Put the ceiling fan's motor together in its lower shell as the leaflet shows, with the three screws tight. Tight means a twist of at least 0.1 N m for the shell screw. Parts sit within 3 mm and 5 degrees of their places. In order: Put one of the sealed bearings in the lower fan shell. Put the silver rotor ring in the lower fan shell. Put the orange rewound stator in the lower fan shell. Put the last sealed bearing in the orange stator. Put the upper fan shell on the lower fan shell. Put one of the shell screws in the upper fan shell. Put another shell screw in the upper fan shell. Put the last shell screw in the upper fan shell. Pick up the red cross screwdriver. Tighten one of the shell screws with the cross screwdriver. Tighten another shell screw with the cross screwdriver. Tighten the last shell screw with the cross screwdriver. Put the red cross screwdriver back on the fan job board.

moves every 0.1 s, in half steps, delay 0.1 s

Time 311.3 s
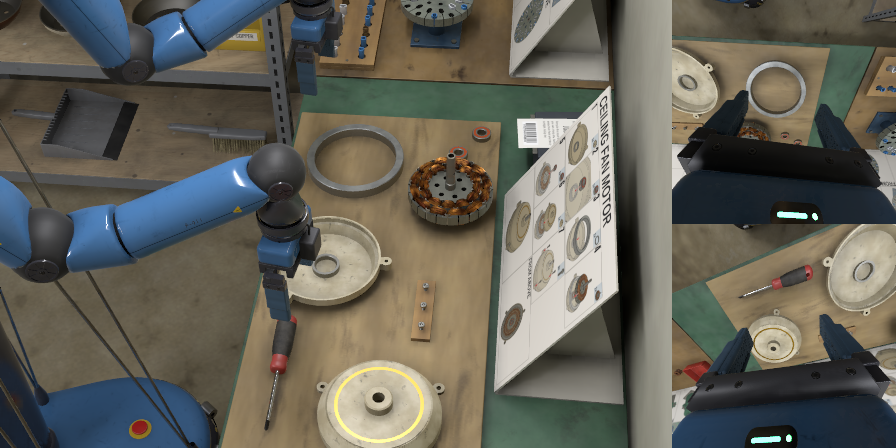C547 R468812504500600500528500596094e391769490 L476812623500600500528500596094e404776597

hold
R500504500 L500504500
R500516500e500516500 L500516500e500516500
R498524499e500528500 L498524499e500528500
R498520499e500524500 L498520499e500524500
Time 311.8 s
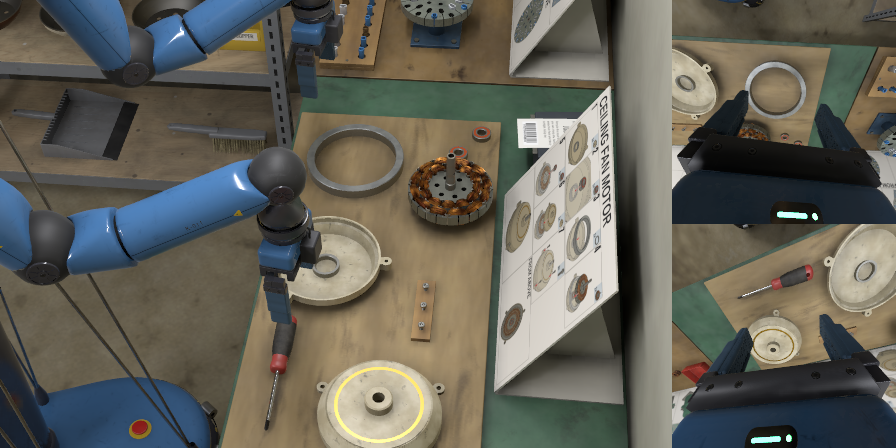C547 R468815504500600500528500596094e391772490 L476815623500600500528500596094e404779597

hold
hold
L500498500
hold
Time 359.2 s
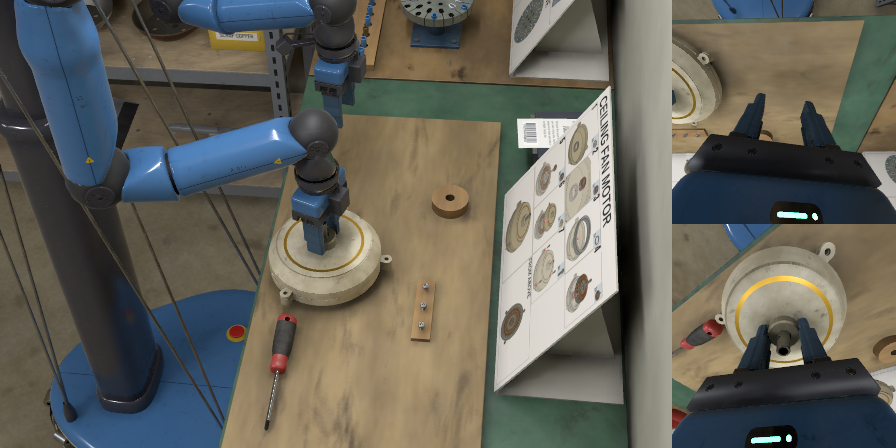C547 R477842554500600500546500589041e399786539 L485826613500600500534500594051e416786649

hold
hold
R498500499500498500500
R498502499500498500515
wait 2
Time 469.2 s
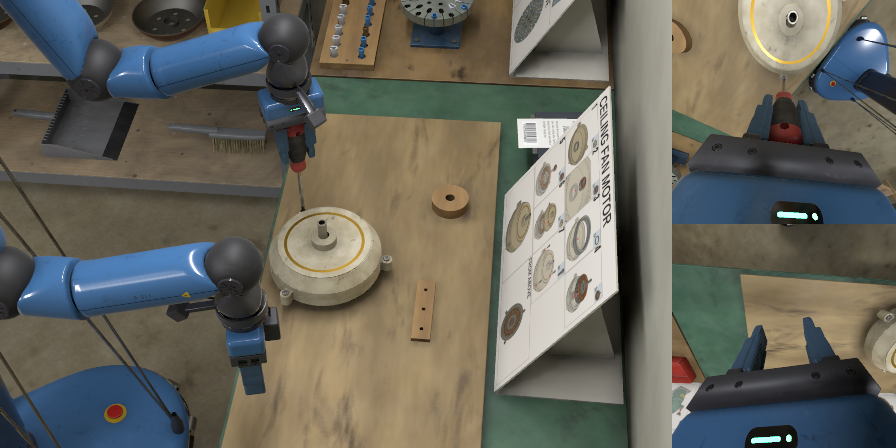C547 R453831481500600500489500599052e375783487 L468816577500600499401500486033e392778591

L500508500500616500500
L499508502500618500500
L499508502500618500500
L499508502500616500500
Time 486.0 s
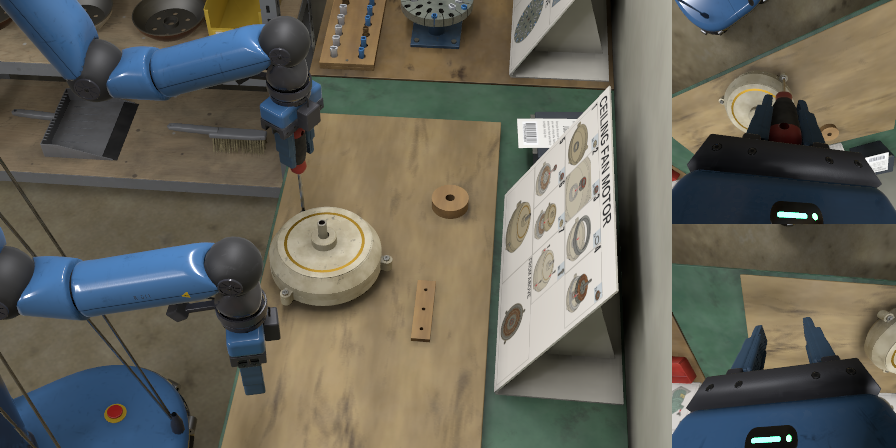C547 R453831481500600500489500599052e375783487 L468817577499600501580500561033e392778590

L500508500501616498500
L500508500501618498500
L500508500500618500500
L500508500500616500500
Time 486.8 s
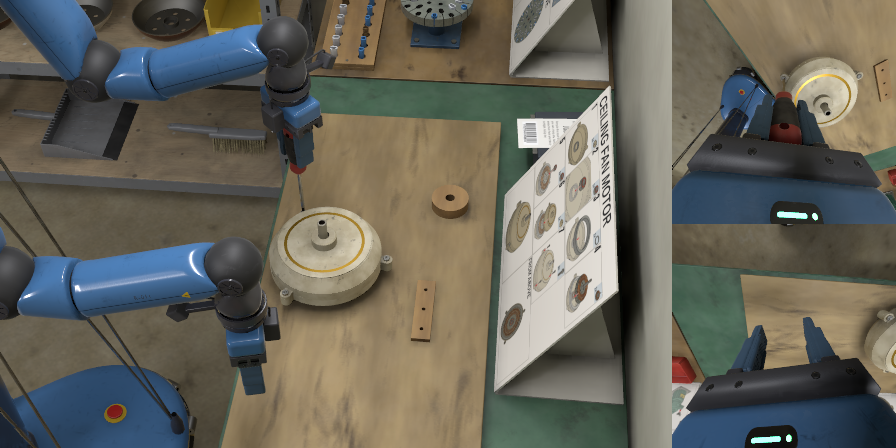C547 R453831481500600500489500599052e375783487 L468817577501600500545500411033e391778591

L500508500500524500500
L500508500
hold
L500506500500506500500
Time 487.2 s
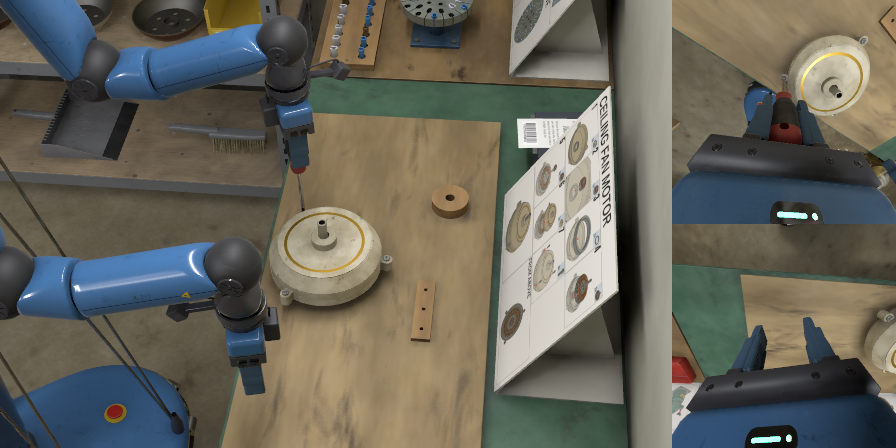C547 R453831481500600500489500599052e375783487 L468817577501600500527500404033e391778591

L500502500500524500500
L500496500500532500500
L500494500500480500500
L500496500500418500500
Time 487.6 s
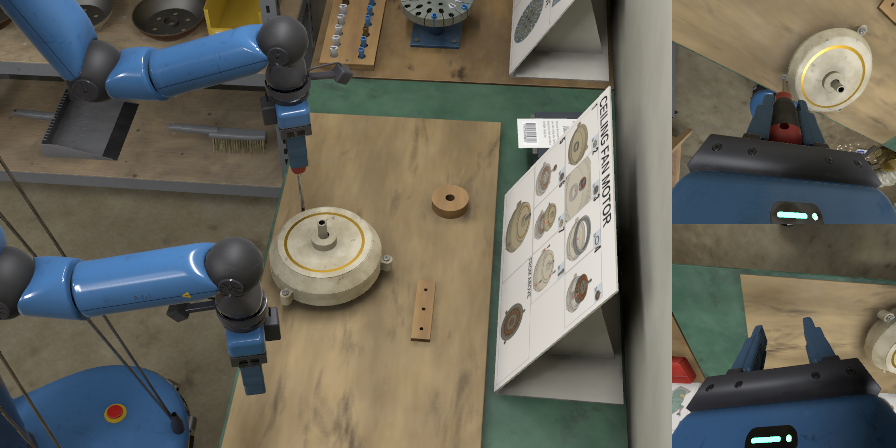C547 R454831481500600500489500599052e375783487 L468817577501600500517500401033e391779591

L500498500500392500500
L498498499500388500500
L498498501500386500500
L499500502500386500500
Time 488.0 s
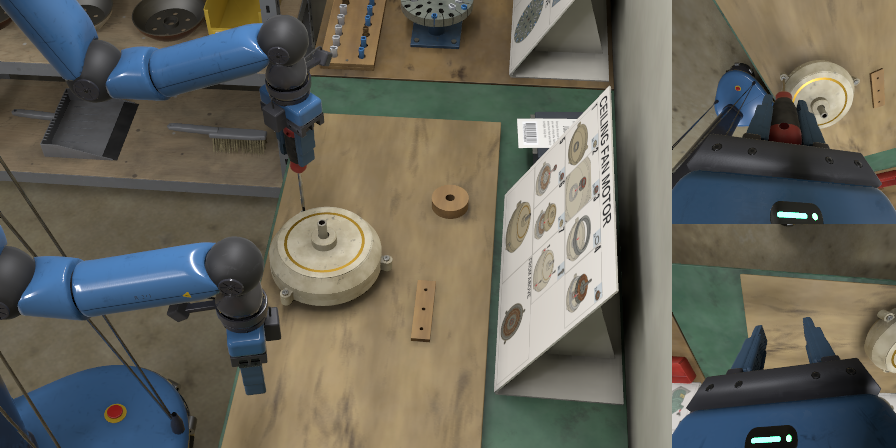C547 R454831481500600500489500599052e375783487 L468816577501600501583500445033e391778590

L500500500500386500500
L500498500500386500500
L500498500500386500500
L500500500498386499500
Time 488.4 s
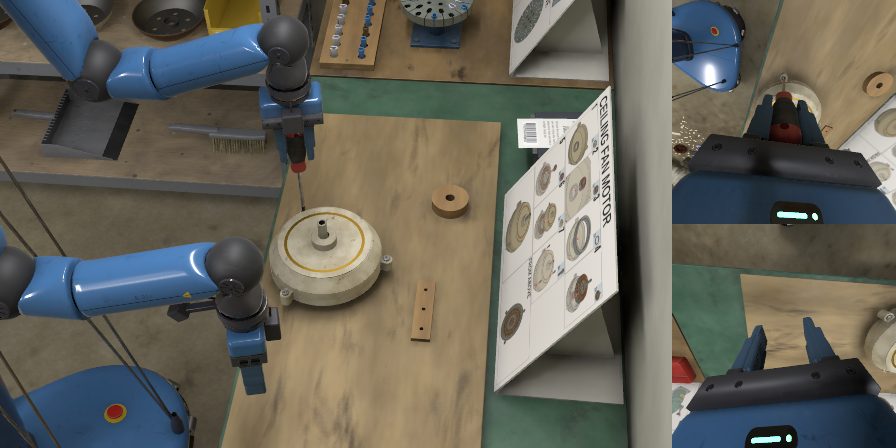C547 R454831481500600500489500599052e375783487 L468816577500600501596500529033e392778590

L498500499498386499500
L498500499499386502500
L500498500499386502500
L500500500500390500500
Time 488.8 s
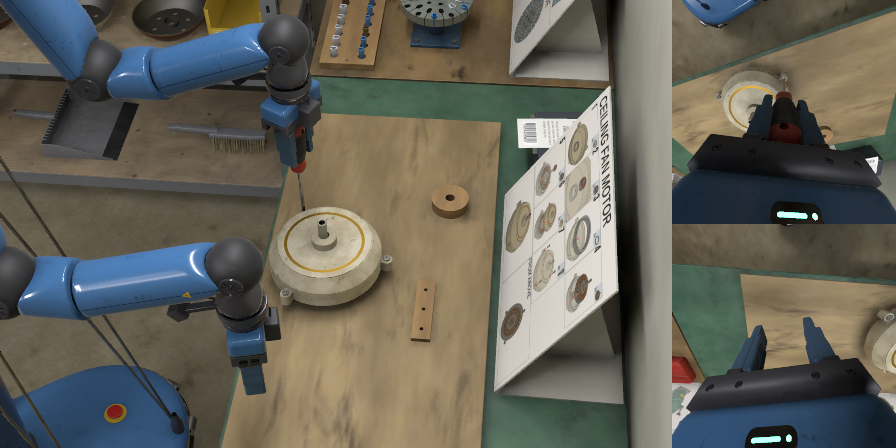C547 R454831481500600500489500599052e375783487 L468816577499600500539500592033e392778590

L498506499500412500500
L498510499498440499500
L500508500500468500500
L500508500500490500500
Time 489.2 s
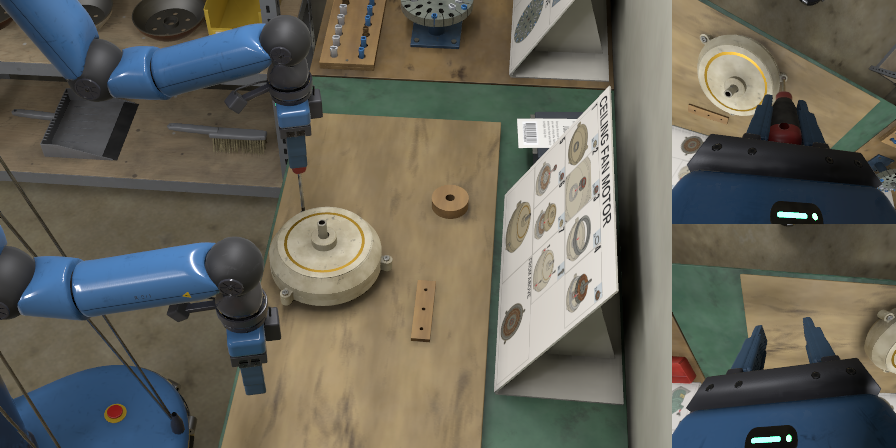C547 R453831481500600500489500599052e375783487 L468817577499600500481500598033e392778591

hold
hold
L500508500500524500500
L500508500500546500500
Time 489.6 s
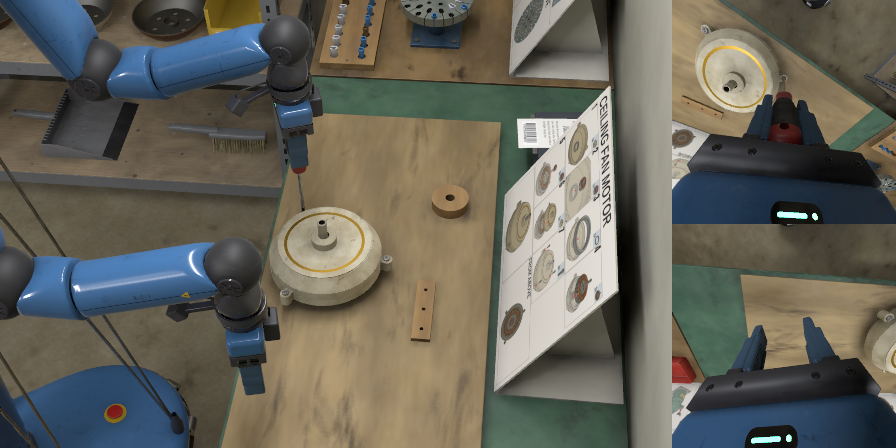C547 R453831481500600500489500599052e375783487 L468817577499600500481500598033e392778591

L500510500500554500500
L500510500500554500500
L500508500500554500500
L500508500498554499500
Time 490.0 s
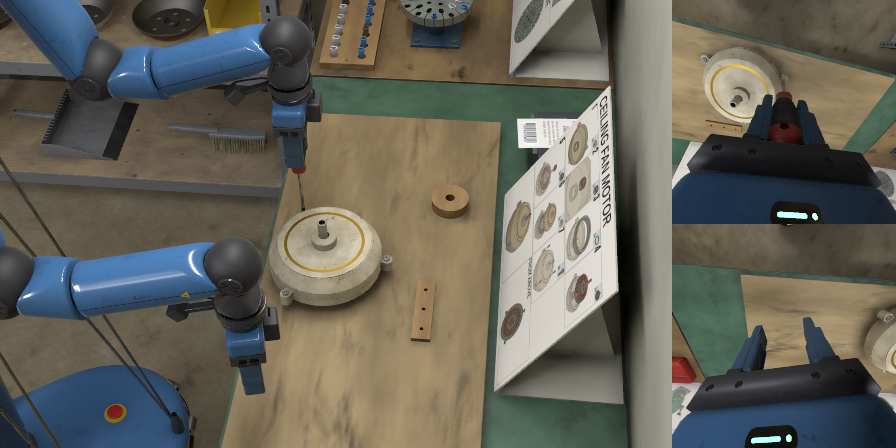C547 R453831481500600500489500599052e375783487 L468817577499600500520500598033e392778590

L500508500498554499500
L500508500500556500500
L500508500501556498500
L500508500501554498500
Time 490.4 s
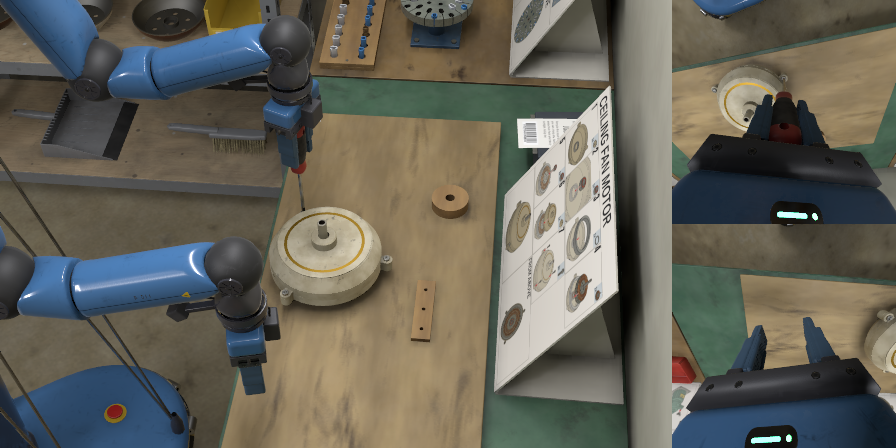C547 R453831481500600500489500599052e375783487 L468817577499600501557500582033e392778590

L500508500500554500500
L500508500500554500500
L500508500498554499500
L500508500498554499500
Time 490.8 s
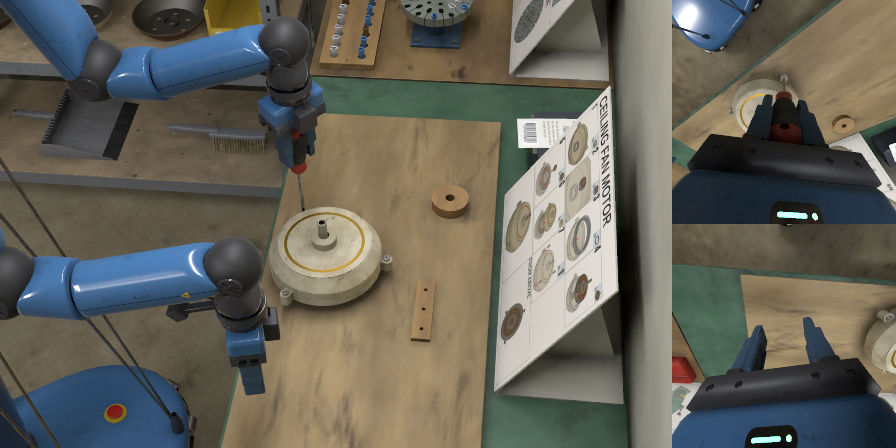C547 R453831481500600500489500599052e375783487 L468817577500600501585500553033e392778590

L500508500500554500500
L500508500500556500500
L500508500500556500500
L500508500500554500500
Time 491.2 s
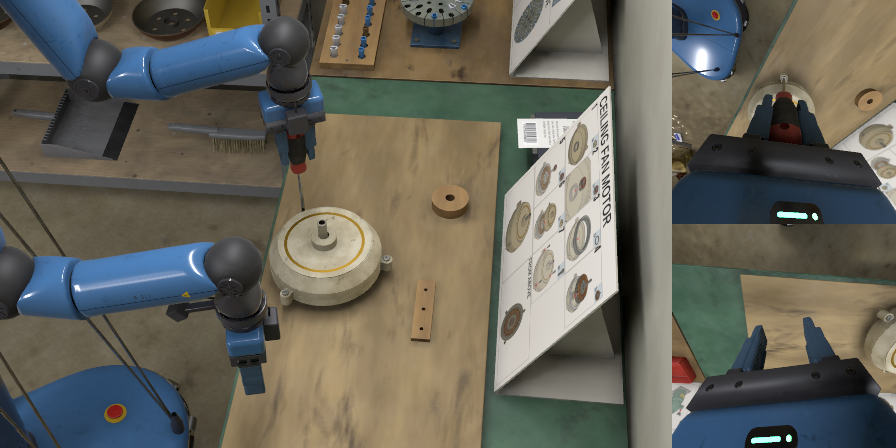C547 R453831481500600500489500599052e375783487 L468817577500600501599500515033e392778590

L500508500500554500500
L500508500498554499500
L499508502498554499500
L500508500500556500500
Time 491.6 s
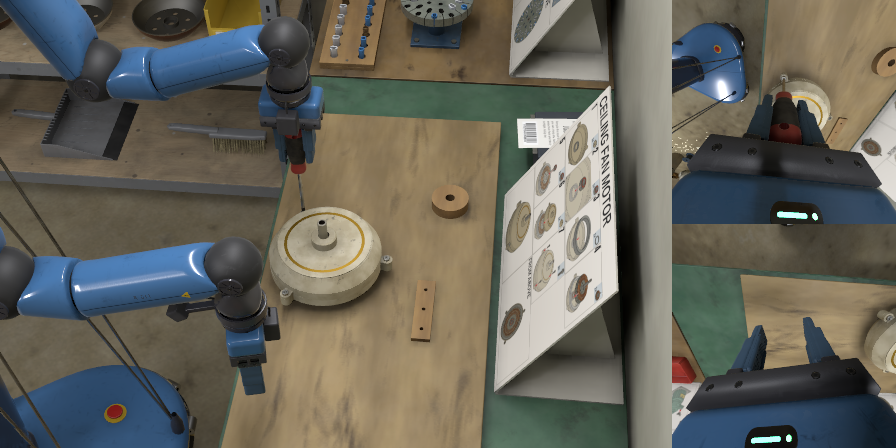C547 R453831481500600500489500599052e375783487 L468817577500600501597500476033e392778590

L500508500501556498500
L500508500501554498500
L500508500500542500500
L500508500500528500500
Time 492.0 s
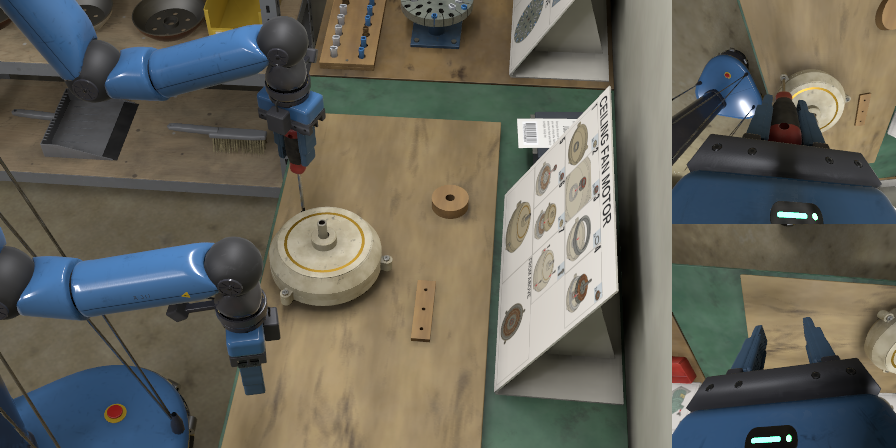C547 R453831481500600500489500599052e375783487 L468817577501600501581500442033e392778590

L502500501500494500500
hold
hold
hold
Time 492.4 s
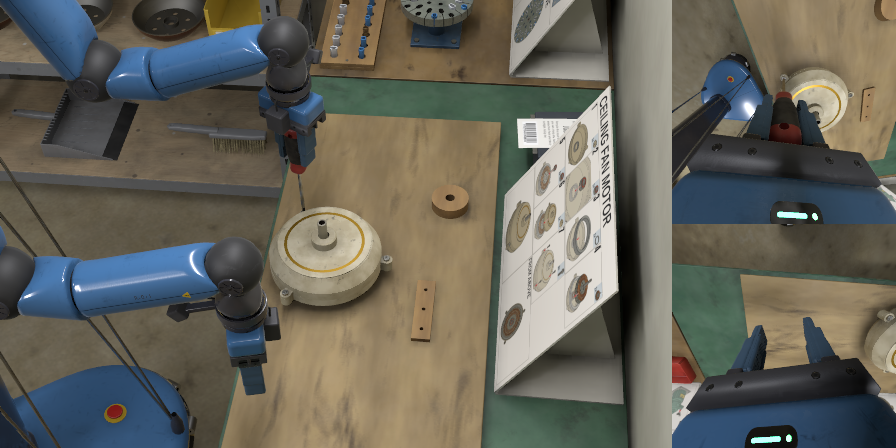C547 R454831481500600500489500599052e375783487 L468817577500600501582500442033e392778590

hold
L500492500
L498480499499500498500
L490464499496496491500
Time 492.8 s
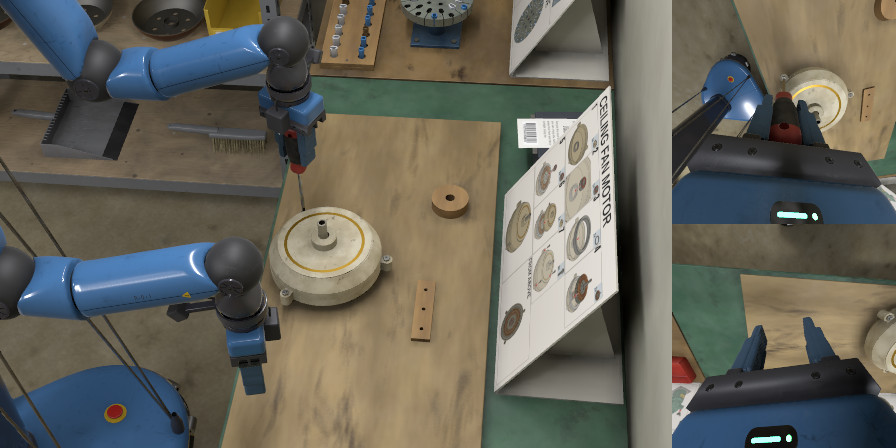C547 R454831481500600500489500599052e375783487 L468816577501600501582500442033e392778590

L481454495491488487500
L478458480481468493500
L482474466471450501500
L492490459468442512500
